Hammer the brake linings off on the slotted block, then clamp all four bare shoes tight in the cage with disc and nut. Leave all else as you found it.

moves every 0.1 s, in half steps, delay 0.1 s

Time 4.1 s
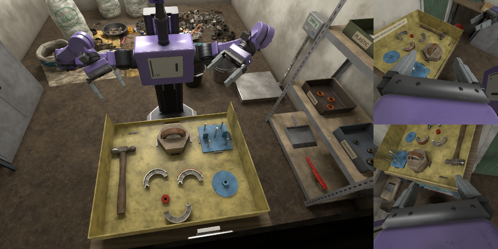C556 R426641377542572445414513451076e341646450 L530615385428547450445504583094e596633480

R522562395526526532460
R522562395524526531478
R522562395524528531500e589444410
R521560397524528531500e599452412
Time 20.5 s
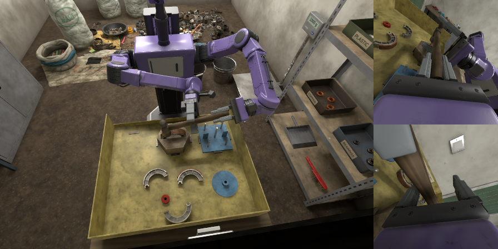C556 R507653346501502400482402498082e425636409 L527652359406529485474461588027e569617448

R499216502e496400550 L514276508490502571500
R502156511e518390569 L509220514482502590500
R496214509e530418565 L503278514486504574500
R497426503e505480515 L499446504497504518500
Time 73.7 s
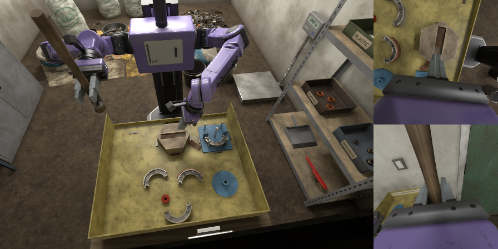C556 R431593335514514402401500486027e356618427 L491658353464593495487500599000e553605429

L455536506
L479518505499498508500
L492508503499500504500
hold
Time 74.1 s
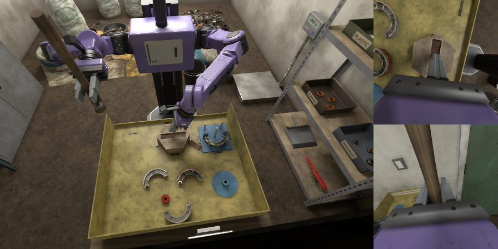C556 R431593335514514402401500486027e356618427 L485663354458591494486500599000e554608428

hold
hold
L497516501
L494534500
L491546501
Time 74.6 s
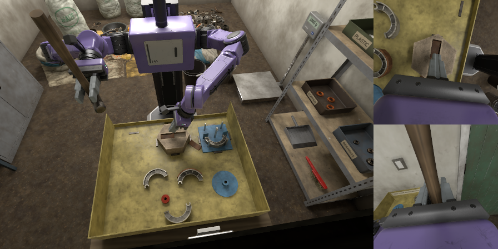C556 R431593335514514402401500486027e356618427 L485664354458591494486500599000e554609427

L492546499
L493538502
L493530502
L483520500
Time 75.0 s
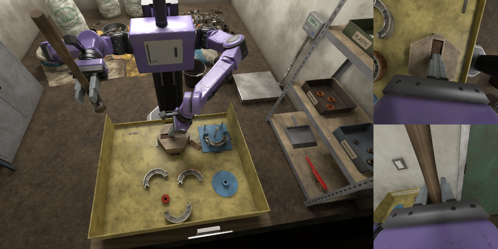C556 R431593335514514402401500486027e356618427 L484672354458591494486500599000e554612426

L473510498
L463502496
L457500494
L457494494
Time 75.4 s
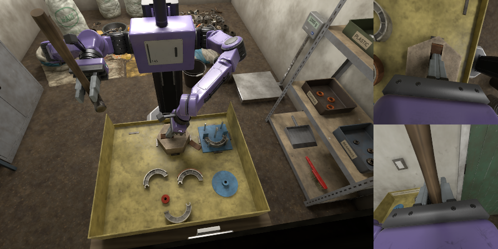C556 R431593335514514402401500486027e356618427 L479673353458591494486500599000e550613424

L457490496
L459486495
L455488495
L451494494
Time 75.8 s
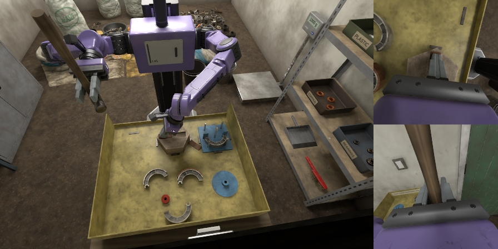C556 R432593335514514402401500486027e356618427 L473671352458591494486500599000e544613423

L449500493
L448506495
L451510494
L501500498500500500510
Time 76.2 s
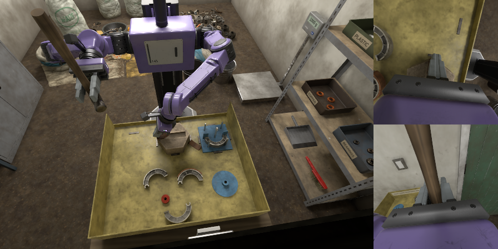C556 R431593335514514402401500486027e356618427 L467670352459591494486500599000e540613422

L503500499500500500505
hold
R502498501
hold
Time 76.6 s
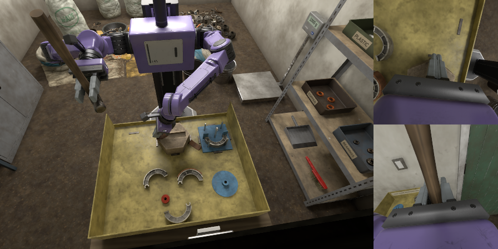C556 R431593335514514402401500486027e356618427 L467670351459591495486500599000e540613422

L498500499
L490500498
L482502497
L475502497
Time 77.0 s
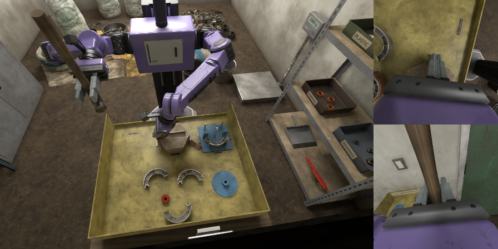C556 R431593335514514402401500486027e356618427 L467670351459591494486500599000e538614422

R497498501 L473504498
L471506497
L471506497
L475504497
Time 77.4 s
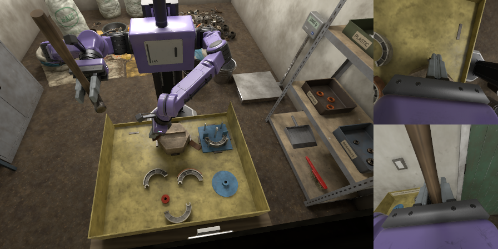C556 R431593335514514402401500486027e356618427 L462671350459591494486500599000e534615421

R500496504 L478502500
hold
hold
hold
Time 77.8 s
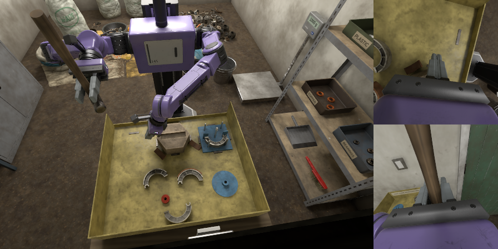C556 R431593335514514402401500486027e356618427 L458671350459591495486500599000e531616421

hold
hold
hold
L502498501
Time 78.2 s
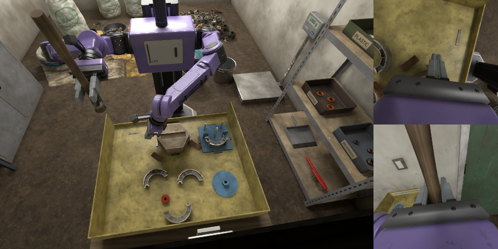C556 R431593335514514402401500486027e356618427 L458671350459591494486500599000e532616421

hold
hold
hold
hold
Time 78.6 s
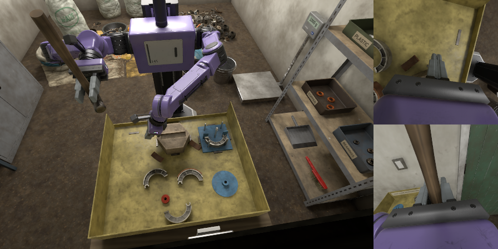C556 R431593335514514402401500486027e356618427 L459671350459591494486500599000e532616421

hold
hold
hold
hold
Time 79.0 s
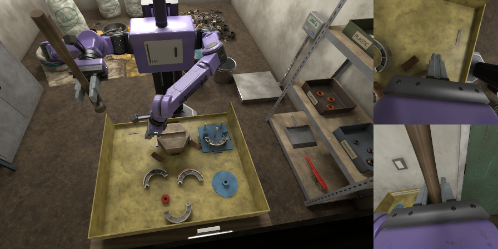C556 R431593335514514402401500486027e356618427 L459671350459591494486500599000e532616421

hold
hold
hold
L501476503
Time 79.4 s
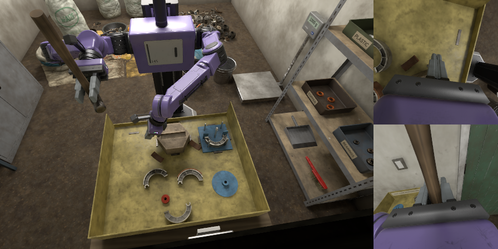C556 R431593335514514402401500486027e356618427 L459671350459591494486500599000e532616421

L501450503
L500418500
L499404502
L499408502
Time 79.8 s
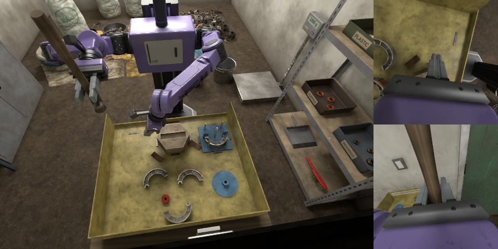C556 R431593335514514402401500486027e356618427 L459660350459591494486500599000e530612422

L499426502
L501456503
L501478503
hold
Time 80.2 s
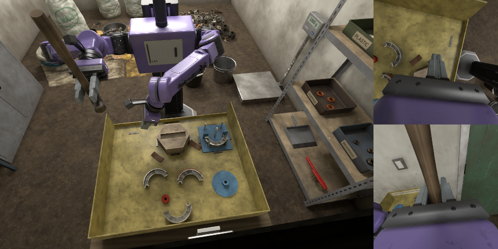C556 R431593335514514402401500486027e356618427 L459650350459591494486500599000e528608423

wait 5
L500500500
hold
hold
hold
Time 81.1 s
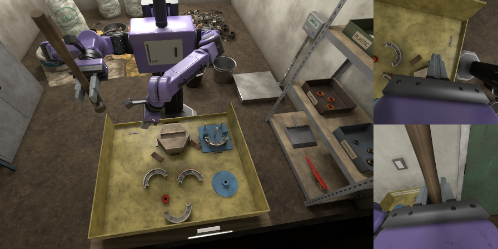C556 R431593335514514402401500486027e356618427 L459650350459591494486500599000e527608423

B501500499
B505500490
B514500472
R496498499 L497500501 B523499453
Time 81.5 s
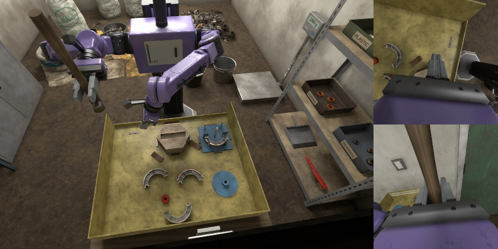C556 R427593335511514402401500489027e354618428 L455650349458591495489500599000e525608419

B528499443
L493504497 B528499443
B523499453
B515499468
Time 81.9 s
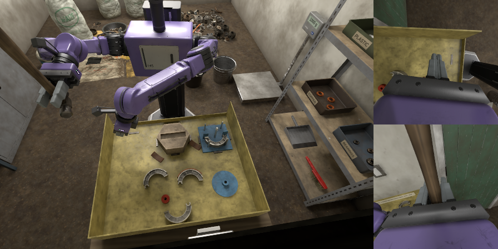C556 R398594330495514401400500506027e345618436 L428651340459591503506500600000e512609400

L506494507
R510492508 L509494505
hold
hold
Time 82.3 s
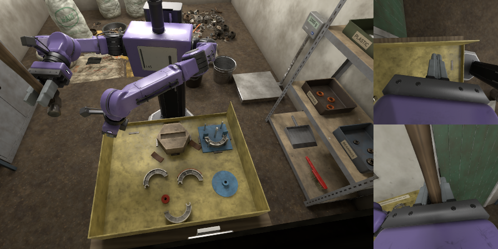C556 R398593331494514401400500507027e344618437 L428650341458591503507500600000e510608398

hold
hold
hold
hold
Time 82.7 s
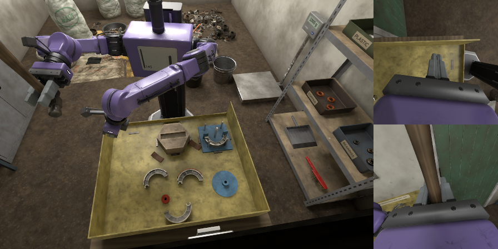C556 R398593331494514401400500506027e344618437 L428650340458591503507500600000e511608398

hold
hold
hold
L516502498501498498500
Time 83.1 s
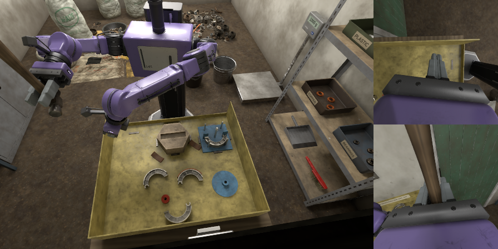C556 R398593331494514401400500506027e344618437 L428650340458591503507500600000e511608398

L536506490500498494500
L568512479500496489500
L593518472501494486500
L610522466502492484500
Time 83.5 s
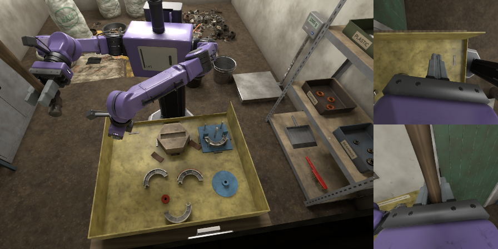C556 R398593331494514401400500506027e344618437 L437652337463593502505499600000e515608397

L619524465503492482500
L621524464502492479500
L621524464502492479525
L620524463500492478500
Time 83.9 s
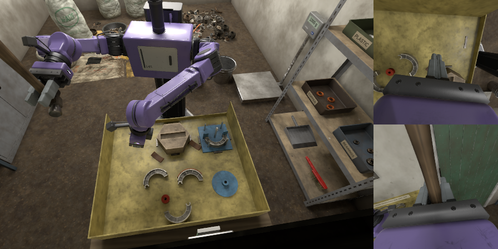C556 R398593331494514401400500506027e344618437 L461657330475597502499498600024e524607396

L622524462499492480534
L621524464499492480500
L622524462501492481500
L621524464502490479500
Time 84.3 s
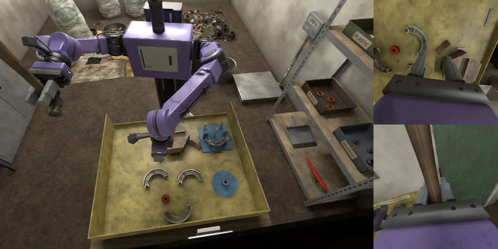C556 R398593331494514401400500506027e344618437 L479661323485599501495498600046e530608396

L620524463500490478500
L612522466499492480500
L600520470498494482500
L573514479
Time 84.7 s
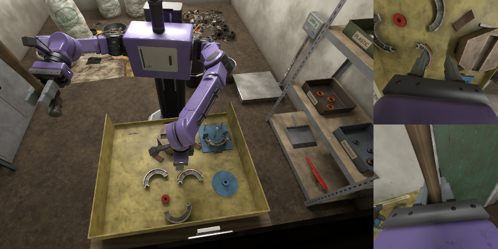C556 R398593331494514401400500506027e344618437 L499665317496600500489499599046e532611395

L546508488499496491500
L521502495
hold
hold
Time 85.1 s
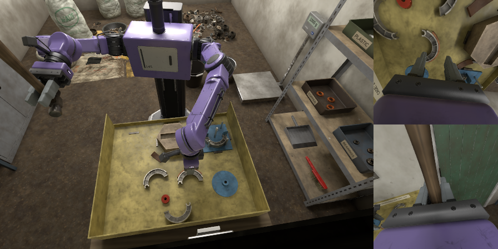C556 R398593331494514401400500506027e344618437 L505666315500600500488500599046e533612394

hold
L503516499
L505536498500498500500
L505556498
L505564498e508520497
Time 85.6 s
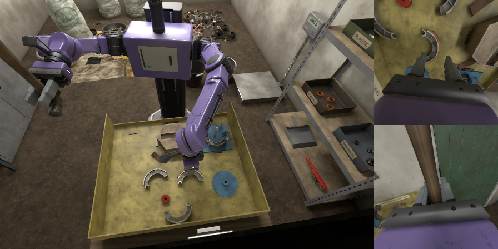C556 R398593331494514401400500506027e344618437 L505670315500600500487500599046e534614394

L503564499499498502500
L502560501
L501548503
L499532502
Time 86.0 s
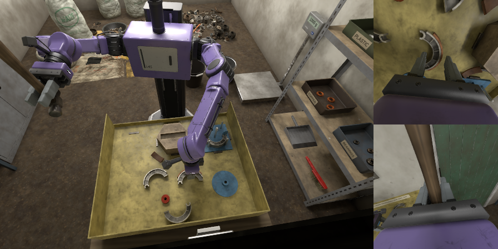C556 R398593331494514401400500506027e344618437 L506681314500600500486500599046e535617393

L499518502
hold
L502500501
L502498501500500500460
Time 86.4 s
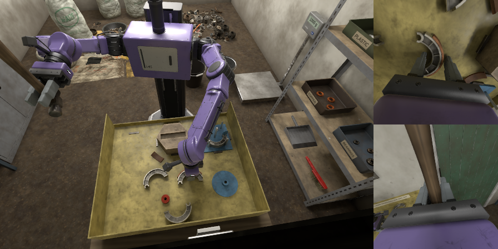C556 R398593331494514401400500506027e344618437 L505685315500600500486500599046e535618393

L502498501500500500460
L502500501500500500460
L499500502
hold
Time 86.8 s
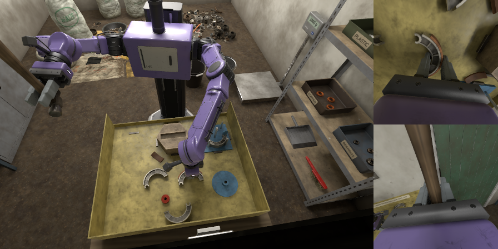C556 R398593331494514401400500506027e344618437 L506685314500600500486500599029e535618393

hold
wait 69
L502496501
L502480501
L502458501
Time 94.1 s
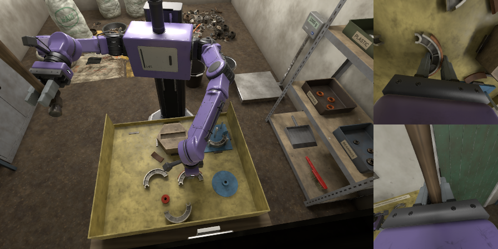C556 R398593331494514401400500506027e344618437 L506684314500600500486500599029e535618393

L500430504
L501412509
L502398518
L504394527
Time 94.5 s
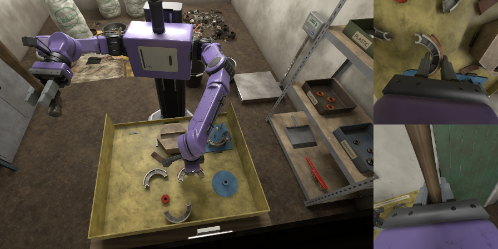C556 R398593331494514401400500506027e344618437 L506671315500600500486500599029e535612395

L506396541
L507404548
L507426543
L505450532
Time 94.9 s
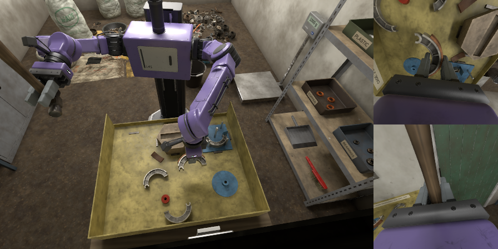C556 R398593331494514401400500506027e344618437 L507654322500600500486500599029e540602400

L502474516
hold
L501496503
hold
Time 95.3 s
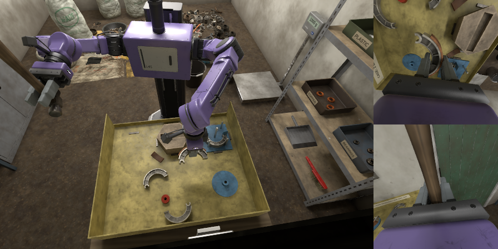C556 R398593331494514401400500506027e344618437 L507651324500600500486500599029e541600401

hold
hold
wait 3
B500500501
B496500511
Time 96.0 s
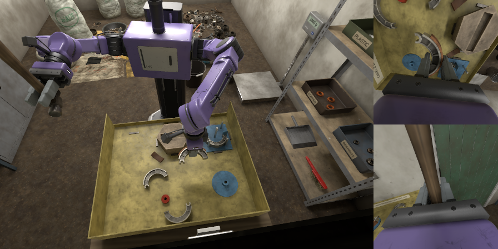C556 R398593331494514401400500506027e344618437 L507651324500600500486500599029e541600401

B489500529
R507496505 L505498504 B483499546
L510496506 B479499552
R510492508 B479499550
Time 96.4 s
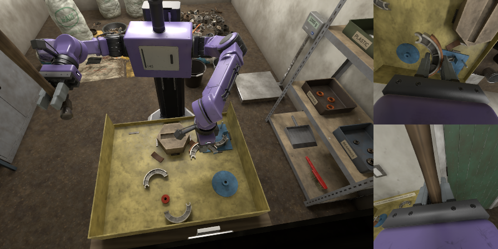C556 R415594329504514401400500496027e351618428 L524651334500600500475500597029e551600418

L500496504 B482500540
B489500525
R491500496 L493498497
R493500497 L493500495
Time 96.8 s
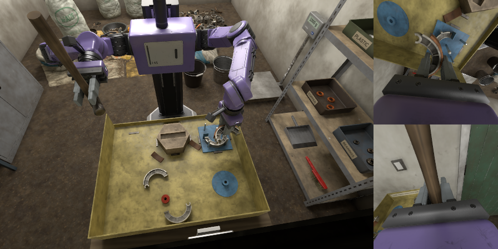C556 R432593332514514402401500486027e356618424 L540651349499600500466500594029e557600430

hold
L500500500
hold
hold
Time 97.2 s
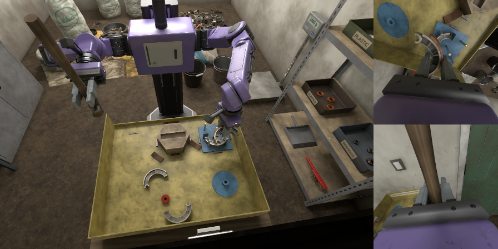C556 R431593331514514402401500486027e356618424 L539651347500600500466500594029e556600430

hold
hold
hold
hold
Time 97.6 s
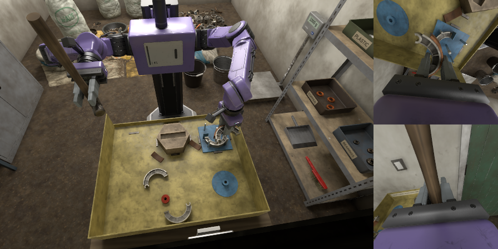C556 R431593331514514402401500485027e356618424 L539651347500600500466500594029e556600430

hold
hold
hold
hold
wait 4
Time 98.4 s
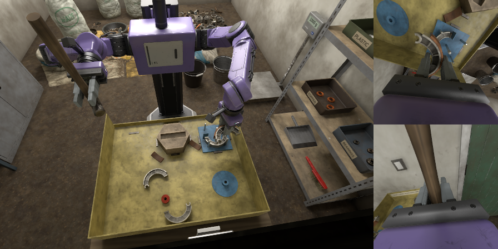C556 R431593331514514402401500485027e356618424 L539651347500600500466500594029e556600430

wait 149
L499498502500502500500
L499494504496512499500
L498488506493526495500
L495480507488546491500
L492474510484562487500
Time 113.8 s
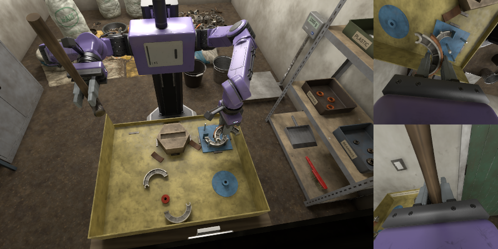C556 R431593331514514402401500485027e356618424 L539650348502600497479504598029e558598431

L490470509482570486500
L489468511480574486500
L489468511480574486500
L487470510481574484500
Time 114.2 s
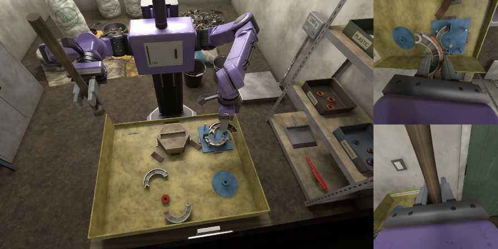C556 R431593331514514402401500485027e356618424 L537645349506598483523515596029e563594438

L486470508481574482500
L484472509482574480500
L482472508480574479500
L481474510481572478500
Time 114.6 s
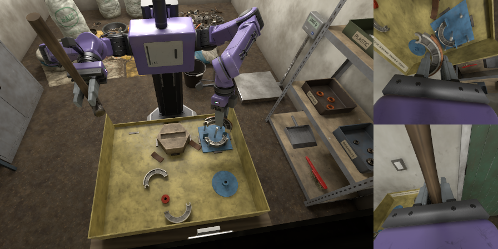C556 R431593331514514402401500485027e356618424 L534640350506595469564520574029e567592443

L480476507479572477500
L477478508478570474500
L474480507477570472500
L471482508477568470500
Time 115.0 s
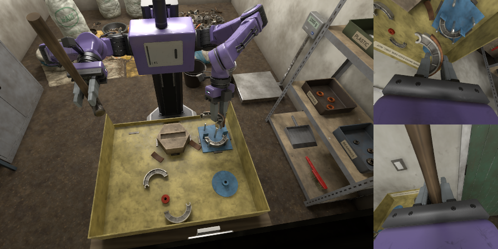C556 R431593331514514402401500485027e356618424 L530636352503588452594513532029e572592448

L469486507476566469500
L467488507474566466500
L463492507471564463500
L461494506470562461500
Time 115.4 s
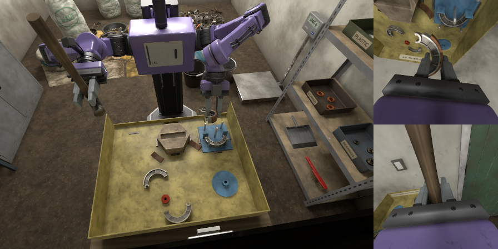C556 R431593331514514402401500485027e356618424 L525634352500580440600498496029e576592452

L455498506467558457500
L453502505468554455500
L448506506465550452500
L445510504464546449500
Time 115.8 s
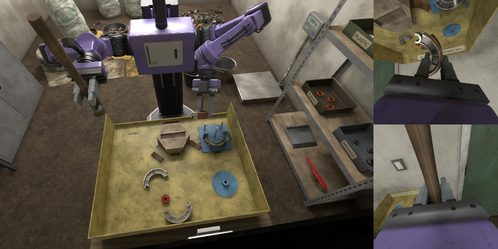C556 R431593331514514402401500485027e356618424 L517635353497567426589468467029e577591454

L440516505463540445500
L438520504463534441500
L437524503462528438500
L435528502463522436500
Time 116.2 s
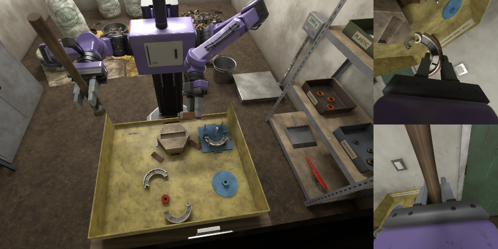C556 R431593331514514402401500486027e356618424 L505639353500547412559428462029e569586452

L433530502464516432500
L430532503465510431500
L432536504467506429500
L437542501472502435500e332492463
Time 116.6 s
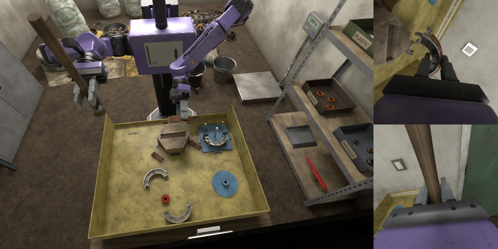C556 R431593331514514402401500486027e356618424 L494644353509528404526407475029e545579445

L452552496478498451500e361514461
L471562491484498468500
L489560489
L497550490
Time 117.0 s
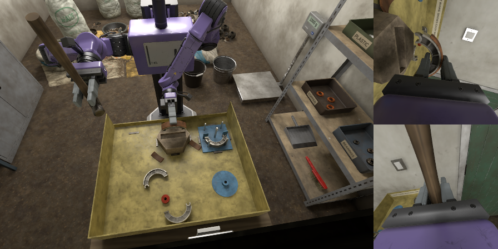C556 R431593331514514402401500485027e356618424 L488654352515514402503401486029e524583439

L501530496
hold
hold
hold
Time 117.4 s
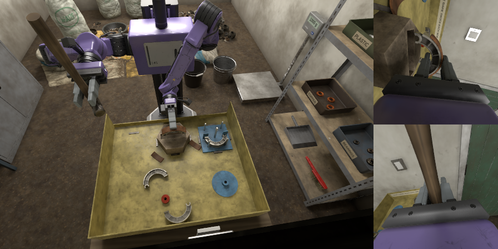C556 R431593331514514402401500485027e356618424 L488658351514514402503401486029e522585437

hold
hold
hold
L500496500
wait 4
